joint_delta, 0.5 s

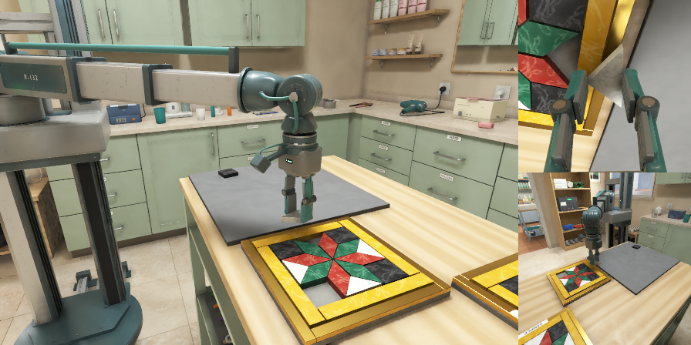R joints -47 87 173 174 0 -87 121, 600 590 65, 0 0 -100, -96 -28 0, 32. Torso joints 671. Base. Camera 1094 316 346, -88 34 -33, 37 93 -3

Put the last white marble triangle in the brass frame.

R520494519519501506642492 B500500500
